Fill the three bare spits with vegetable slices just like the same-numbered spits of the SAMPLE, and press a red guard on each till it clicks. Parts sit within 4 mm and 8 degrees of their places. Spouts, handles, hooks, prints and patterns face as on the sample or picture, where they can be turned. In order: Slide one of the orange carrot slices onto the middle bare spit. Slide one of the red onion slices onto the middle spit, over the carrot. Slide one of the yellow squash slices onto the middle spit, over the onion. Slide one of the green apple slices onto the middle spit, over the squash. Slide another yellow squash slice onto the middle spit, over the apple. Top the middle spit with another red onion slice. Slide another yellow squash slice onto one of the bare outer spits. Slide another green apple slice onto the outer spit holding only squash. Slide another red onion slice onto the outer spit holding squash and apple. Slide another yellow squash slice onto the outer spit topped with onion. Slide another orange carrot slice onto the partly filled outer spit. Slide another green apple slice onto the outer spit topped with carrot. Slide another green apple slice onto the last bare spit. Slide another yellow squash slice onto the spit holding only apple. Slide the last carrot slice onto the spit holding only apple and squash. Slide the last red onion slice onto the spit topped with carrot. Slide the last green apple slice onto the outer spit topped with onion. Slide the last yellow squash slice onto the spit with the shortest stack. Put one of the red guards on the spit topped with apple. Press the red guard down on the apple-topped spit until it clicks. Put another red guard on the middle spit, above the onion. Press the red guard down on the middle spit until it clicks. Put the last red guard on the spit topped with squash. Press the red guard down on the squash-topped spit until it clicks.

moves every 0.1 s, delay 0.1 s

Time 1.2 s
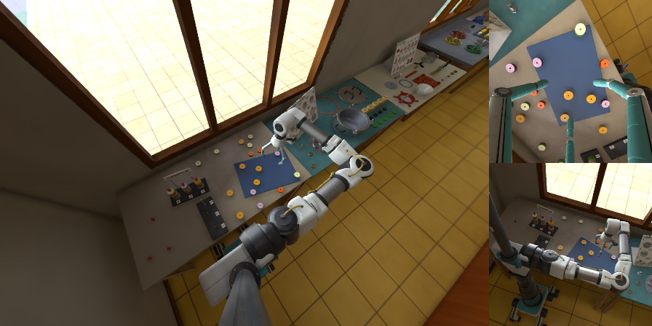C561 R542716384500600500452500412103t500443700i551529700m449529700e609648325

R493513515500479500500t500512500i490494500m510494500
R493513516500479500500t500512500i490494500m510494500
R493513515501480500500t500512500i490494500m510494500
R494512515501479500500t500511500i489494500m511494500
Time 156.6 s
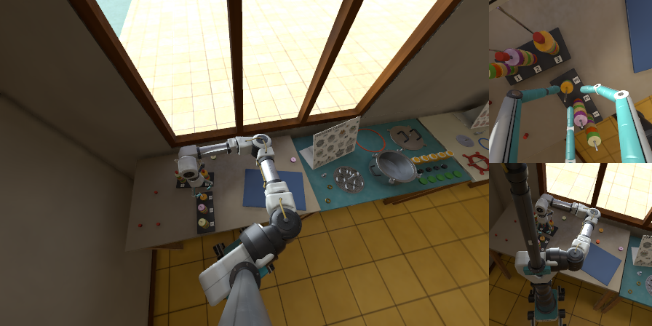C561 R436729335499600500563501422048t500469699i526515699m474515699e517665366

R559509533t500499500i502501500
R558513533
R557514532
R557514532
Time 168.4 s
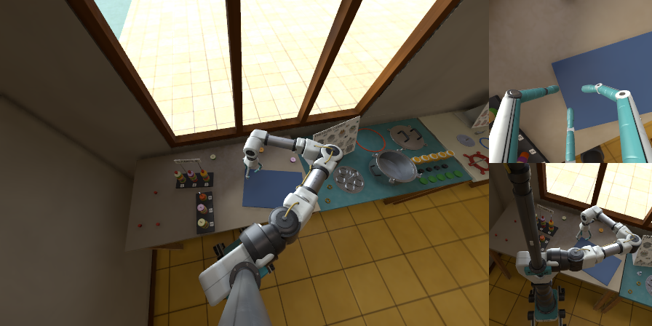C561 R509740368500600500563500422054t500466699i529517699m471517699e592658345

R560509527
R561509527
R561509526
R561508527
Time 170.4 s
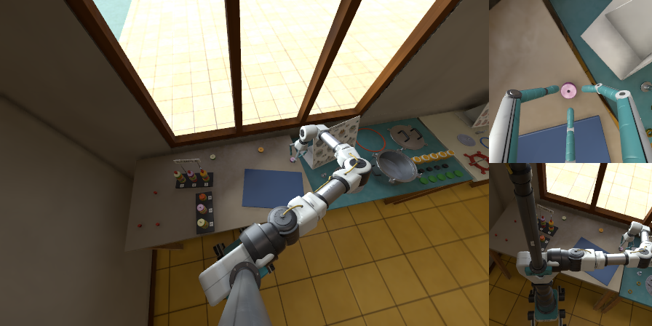C561 R589758405500600500563500422054t500466699i529517699m471517699e610651324

hold
hold
R498507499t500502500i499499500m501499500
R497516500t500503500i495497499m505497499
R497521500t500501500i499499500m501499500
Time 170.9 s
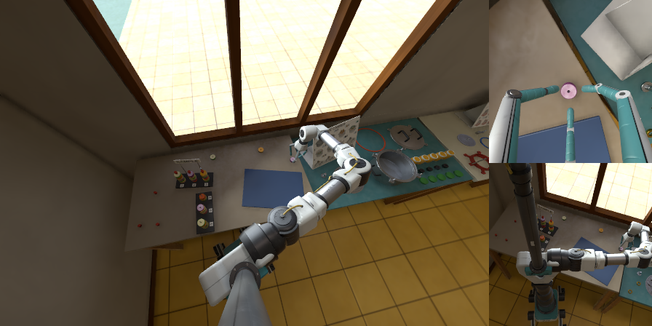C561 R589759405500600500563500422054t500467699i529517699m471516699e610651324

R499518500t500503500i496498500m504498500
R499512498t500507498i492495498m508495498
R499506498t500504500i497498500m503498500
R499502498t500503501i497498501m503499501
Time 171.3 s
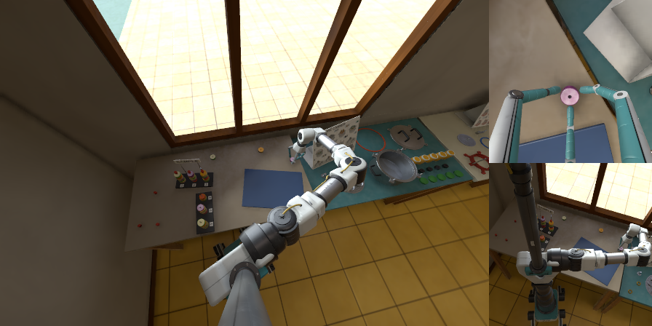C561 R588766405500600500563500422041t500472699i523513699m477513699e608653326

Rt500499501i500500501m500500501
Rt500505499i492496498m508496498
Rt500509497i487493496m512493496
Rt500510497i487493496m513493496
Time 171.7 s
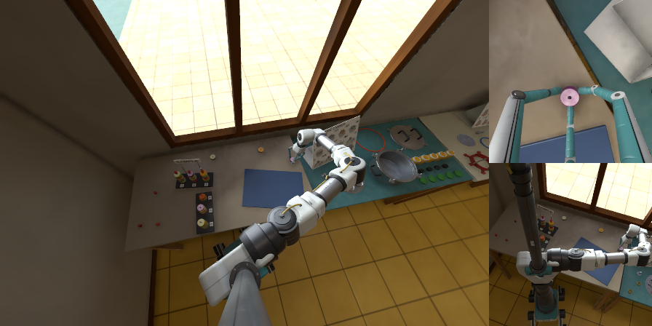C561 R588767405500600500563500422037t500474699i521512699m479512699e608653327

R499496499m513493496
R494486496i488493496
R487476493
R471472485
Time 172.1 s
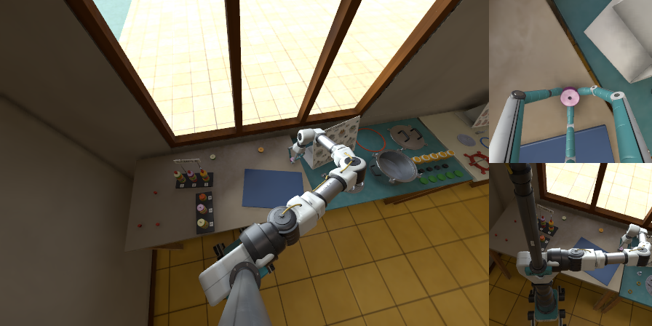C561 R588766405500600500563500422034t500476698i520511699m480511699e608653326

R456475478
R445480473
R441483471
R441484471
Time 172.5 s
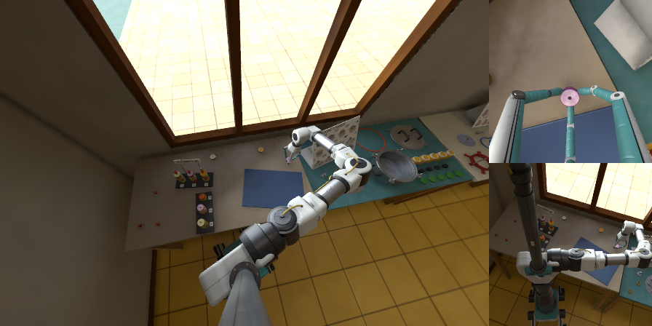C561 R575757399500600501563501422034t500476698i520511699m480511699e610650323

R441485470499500500500
R441485471
R441485471
R441485471
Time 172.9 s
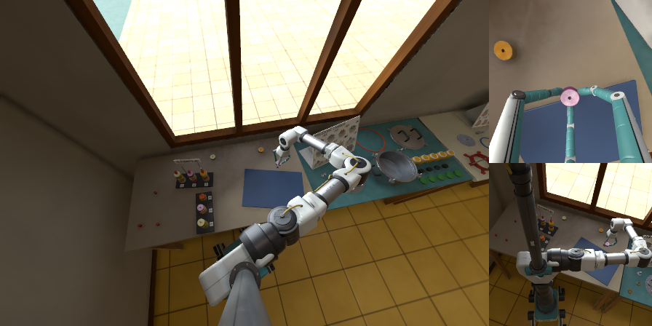C561 R554752389500600501563500422034t500476698i520511699m480511699e609651325

R440485471
R441485471
R441485471e481508524
R442485471e478508525
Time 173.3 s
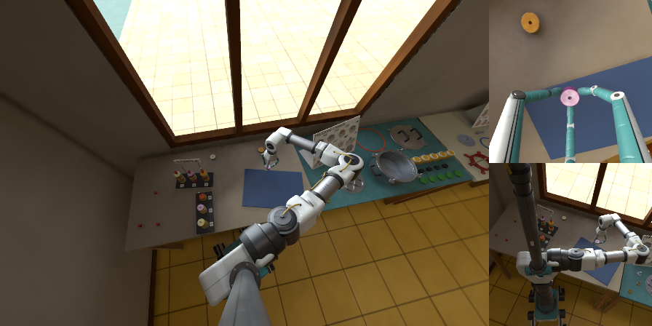C561 R533748380500600500562500422034t500476698i520511699m480511699e605654331

R441485471e475507527
R441485471e470508529
R441485471e467506530
R442485471e463507530
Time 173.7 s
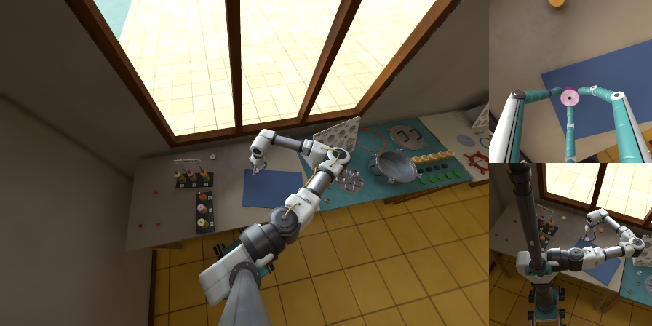C561 R513743370500600500562500422034t500476698i520511699m480511699e596657341

R442485471
R441485470
R441485471
R441485471
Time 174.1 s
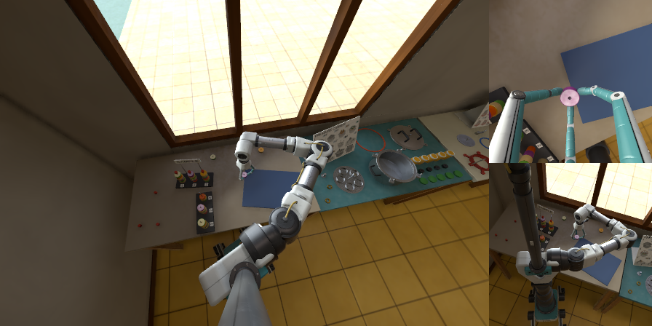C561 R493738361500600500562500422034t500476698i520511699m480511699e580660353

R442485471
R442485471e443501521
R442485471
R441485471t500507499
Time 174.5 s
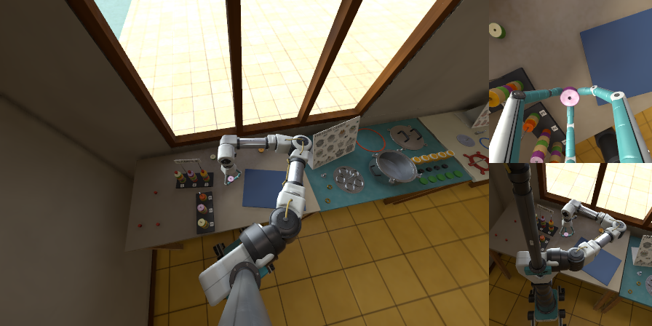C561 R473733351500600500562500422034t500476698i520511699m480511699e560662362

R441485470
R441486470
R442486471
R444486472
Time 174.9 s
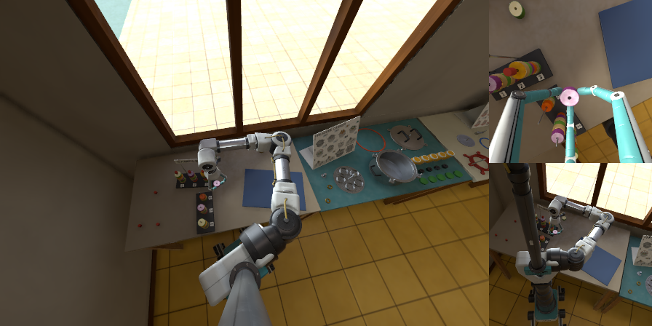C561 R452728341501600500562500422034t500475699i520511699m480511699e536661367

R448487474
R457492478
R468497483
R482503490
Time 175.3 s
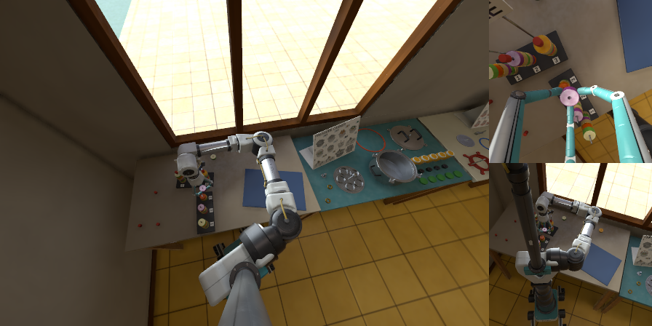C561 R434724333501600500562499422034t500475699i520511699m480511699e515660366

R492506495
R498508498
R500506499500500501500
R500504499
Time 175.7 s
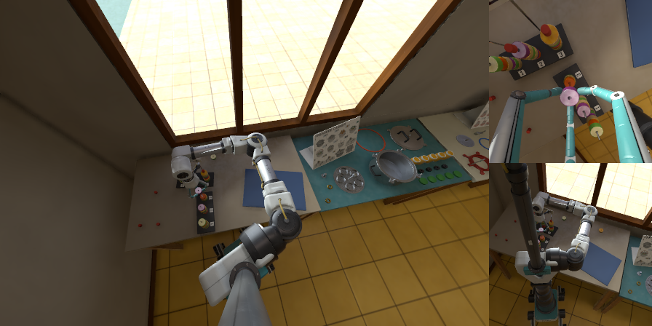C561 R430726331500600500562500422034t500475699i520511699m480511699e511661365

R500503498
hold
hold
hold
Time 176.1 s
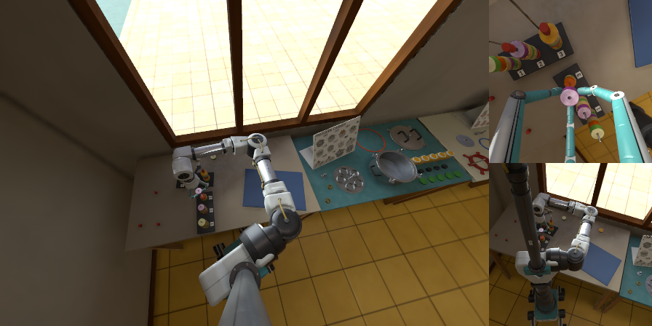C561 R430728330500600500562500422034t500475699i520511699m480511699e511662365

R500501499
R500503499
R500505499
R500506499
R500507499
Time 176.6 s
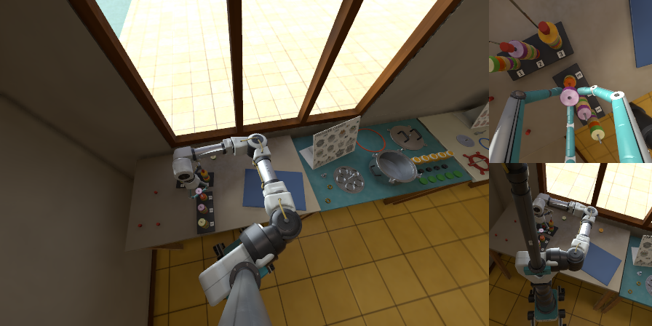C561 R430729331500600500563500422034t500475699i520511699m480511699e511663365

R500510498
R500517498
R500525498
R499533499
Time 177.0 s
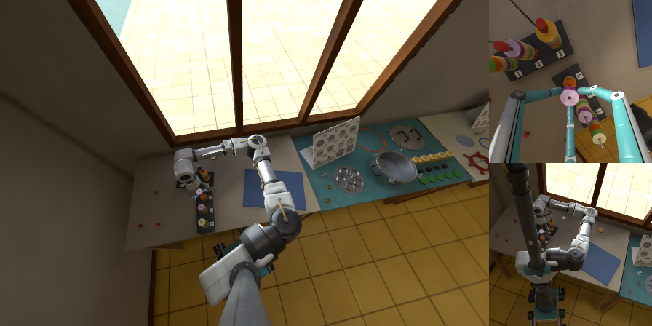C561 R430733331500600500562500422034t500475699i520511699m480511699e511665365

R499537499
R500534499
R500527498t500506498i491496497m509495497
R500516498501500500500t500502499i497498499m503498499
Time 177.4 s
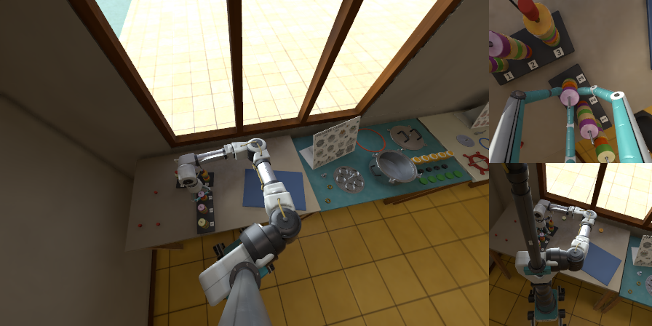C561 R430745331500600500563500422034t500475699i520511699m480511699e512671363

R500508498t500499500i501500500m499500500
Rt500499500i501500500m499501500
Rt500499500i501501500m499501500
hold
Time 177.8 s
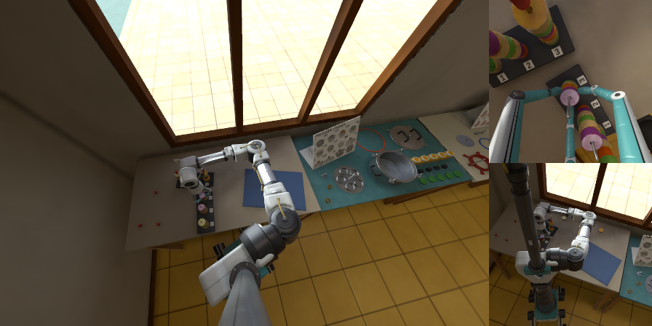C561 R430750331500600500563500422037t500474699i521512699m479512699e512673363

hold
R500486499t500497500i502501500m498501500
R500471499t500492500i507504500m493504500e500483503
R499452500t500493501i507504501
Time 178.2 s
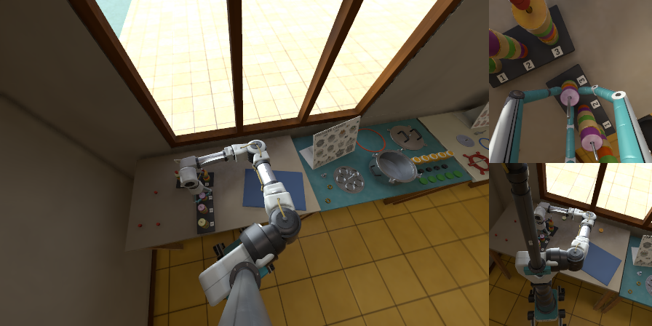C561 R430749330500600500563500422040t500472699i522513699m478513699e512673363

R500443503i506503501m495503501
R501443516
R503449531i501501500
R504456545
